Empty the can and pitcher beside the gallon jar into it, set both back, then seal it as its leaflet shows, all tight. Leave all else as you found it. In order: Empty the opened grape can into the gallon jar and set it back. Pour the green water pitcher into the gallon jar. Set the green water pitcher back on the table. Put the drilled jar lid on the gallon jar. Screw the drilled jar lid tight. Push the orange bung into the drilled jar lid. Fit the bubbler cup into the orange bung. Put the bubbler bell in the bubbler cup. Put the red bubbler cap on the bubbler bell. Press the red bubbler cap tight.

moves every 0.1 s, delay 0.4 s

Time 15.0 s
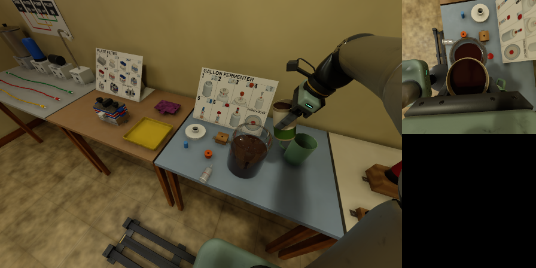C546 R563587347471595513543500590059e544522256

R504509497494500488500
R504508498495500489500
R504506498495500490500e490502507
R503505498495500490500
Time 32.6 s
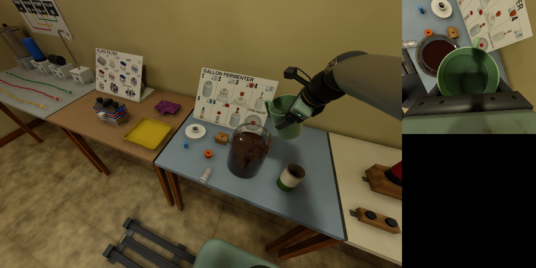C546 R572589355496589545560466572091e549520243

R501501500501500489500
R501500500500500490500
R501500499500500490500
R500501499500500491500
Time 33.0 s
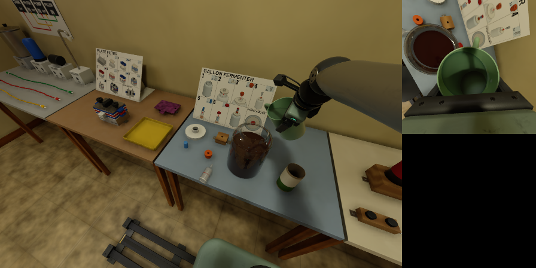C546 R573591355512588546554456572091e549520242

R500500499500499492500
R500499500501500492500
R500498500501500492500
R500498499500500492500
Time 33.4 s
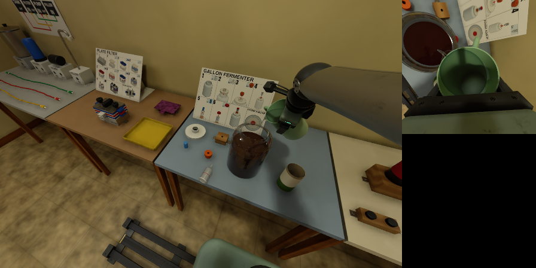C546 R573592355525585546546448572091e549520241

R500498499500500491500
R499498500500500491500
R499498500500500492500
R499498499500500492500
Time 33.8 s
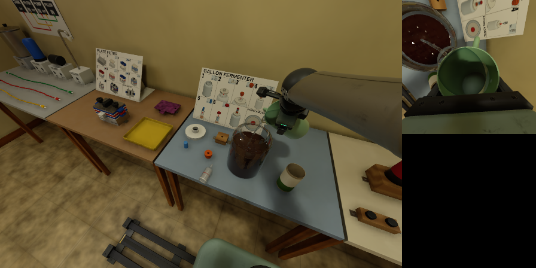C546 R574592355535581546539442572091e548520241

R499497499501500492500
R499497500501500491500
R499497500500500491500
R498497499500500492500
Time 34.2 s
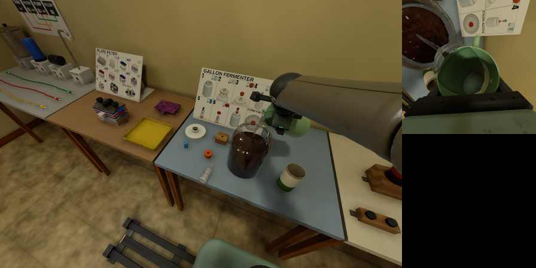C546 R573592355545576546532438572091e547520242

R498497499500500492500
R499497499500500491500
R498496500500500491500
R497496500501500492500
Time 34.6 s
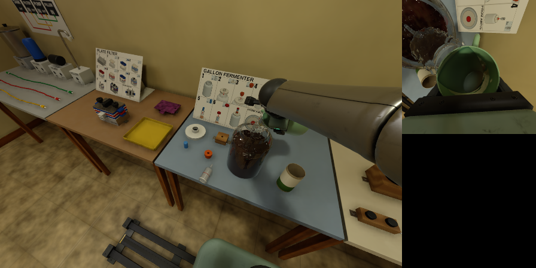C546 R573591356554570547524434571091e546520242

R498496500501500492500
R498497500500500492500
R497497499500500492500
R497496500500500492500
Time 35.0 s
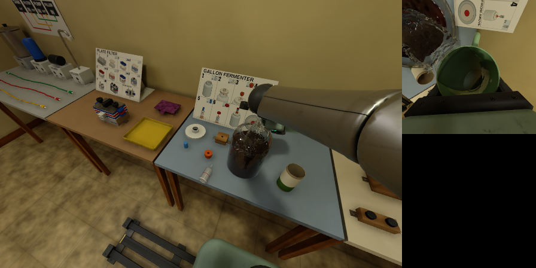C546 R572590355562562547515431571091e545520244

R497495500500500491500
R497496500501500490500
R496496499501500490500
R495496500500500488500
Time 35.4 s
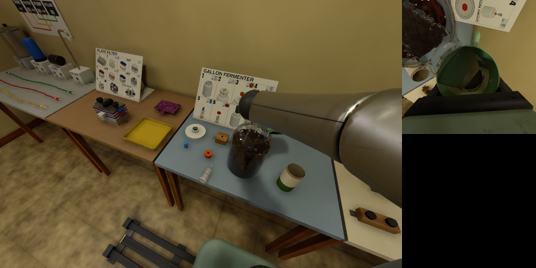C546 R571589355570554547507430571091e544520246

R494495500500500486500
R494494500500500485500
R494493499501501484500
R492494500501501484500
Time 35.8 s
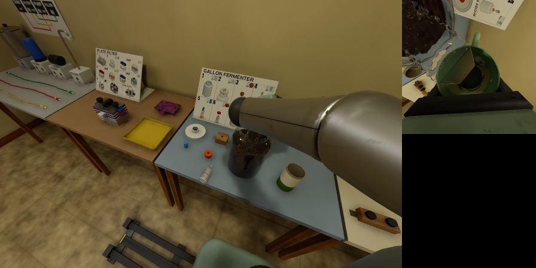C546 R570587355577543547496429571091e542521248

R491495500500500485500
R493495500500500486500
R495497500501500490500
R497499500500500494500
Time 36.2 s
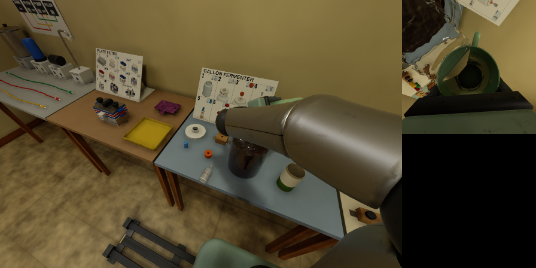C546 R567584355585523547480432570090e538521254

hold
R500500500500500499500
hold
hold
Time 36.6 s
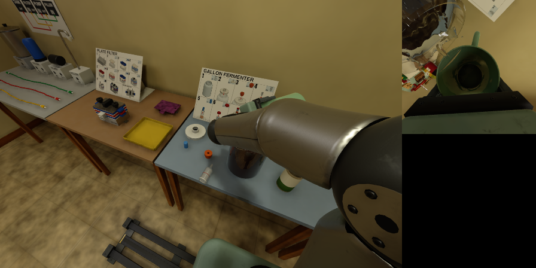C546 R564583355588508547468436570090e534523259

hold
hold
hold
R501500500500501502500
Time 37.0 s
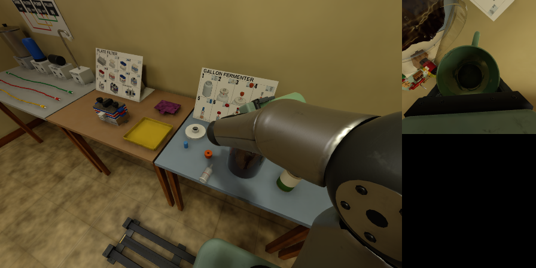C546 R564583355588506547467437570090e533523260

R503501499500502505500
R507503498501506508500
R510504498503510511500
R513506499503510517500
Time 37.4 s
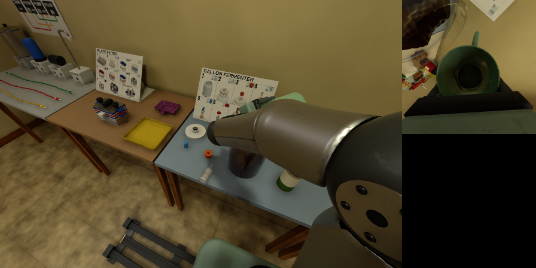C546 R564583355588507547467437570090e533523260

R514508499502508522500
R515509500500504523500
R518512502499500522500
R529517505498498523500
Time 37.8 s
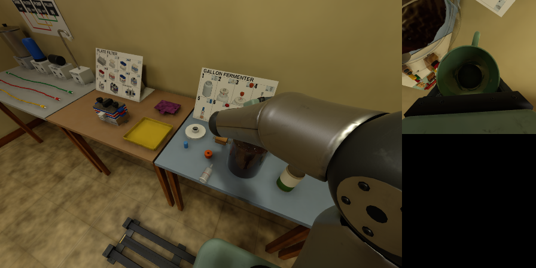C546 R567585355591519538485431571090e534523260

R539521509496497525500
R542522510496496527500
R539522509496495527500
R534522507497495526500
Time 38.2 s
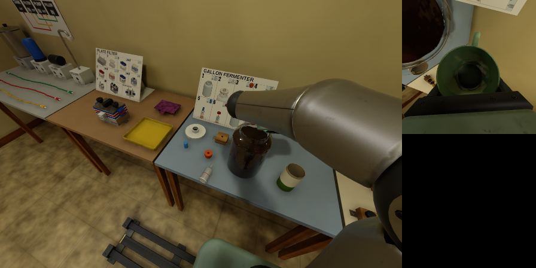C546 R575590355580550533513432572090e539522256

R531522507497496525500
R530524506496496526500e512509533
R528528506496496527500
R524532505497496527500
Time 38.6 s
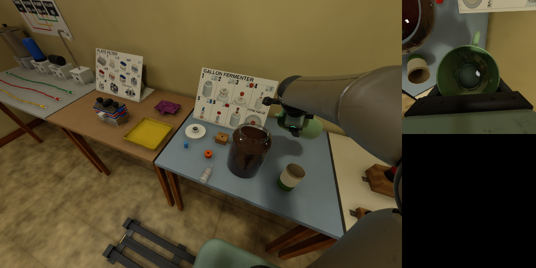C546 R593600359551579532534446577090e543522257

R522535504497496528500
R516540503496495528500
R510545502496495527500
R505544501497497524500
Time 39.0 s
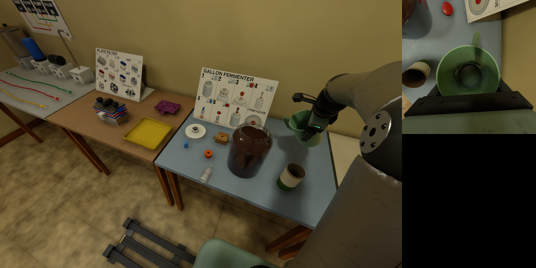C546 R606611362514595529547467582090e550525270

R501539500498498519500
R499530499498498511500
R499522500499499504500
R499515500
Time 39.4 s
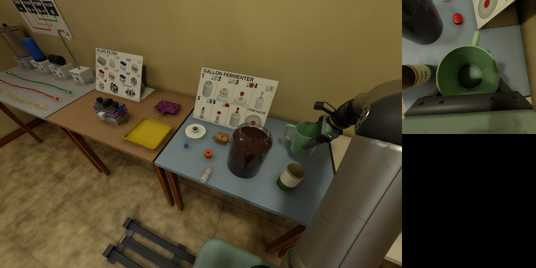C546 R612629363473593524550492586090e568537288

R500510499
R500505499
R500502500
hold
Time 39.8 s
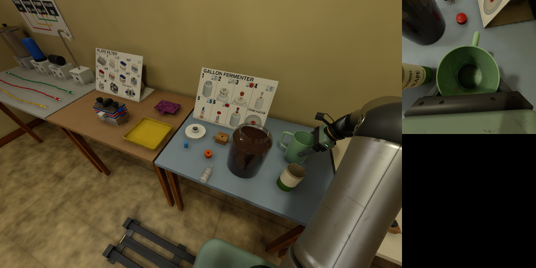C546 R612642363459589521548501588090e579546295

hold
R500501500500500500520
hold
hold
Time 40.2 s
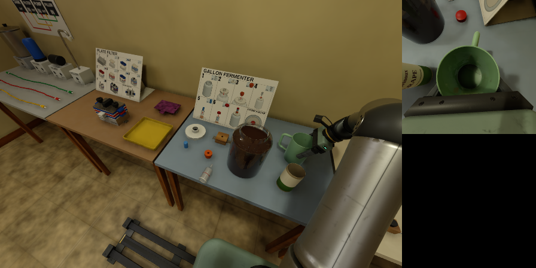C546 R612644363460589521548501588090e580547296

hold
hold
hold
R502495499
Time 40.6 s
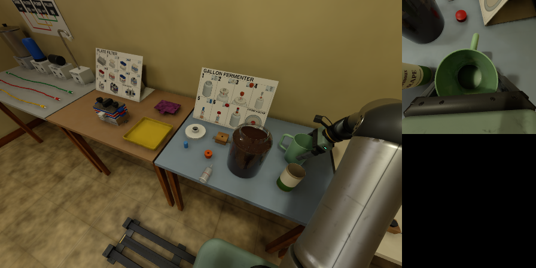C546 R612644363460589521548501588110e580547296

R505488497
R510479495e498495496
R514471493
R514469493
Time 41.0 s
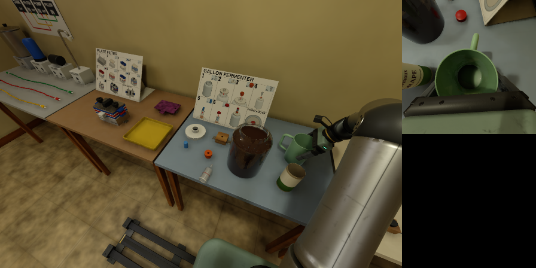C546 R612644363460589521548501588110e580547296

R512471493
R504477498500498500500
R496482503500495499500
R484487510501492497500
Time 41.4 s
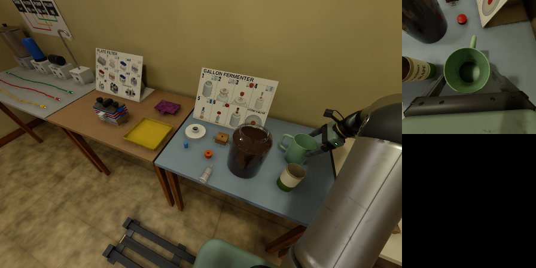C546 R617633361460589521548501588110e579545293

R472489517501490496500
R461491524501486495500
R454495528501482494460
R450497529502480493500e476501512
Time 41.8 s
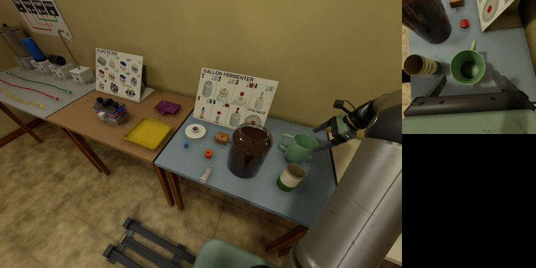C546 R618624361460590519544500590110e579543291

R448499529502478493500e475502513
R447501528502477492500e476503513
R448503526502477492500
R447504523502477492500
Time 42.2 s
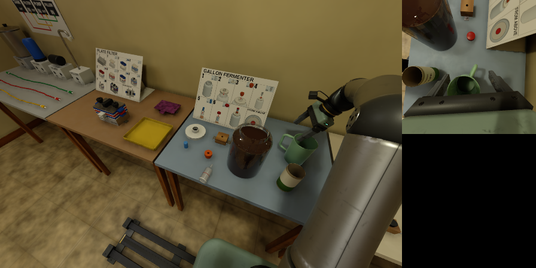C546 R600620372464592512521495598077e571541293

R446506522502476492500
R445507521503476492500
R445509520503477492500
R445510518502478492500e471510514
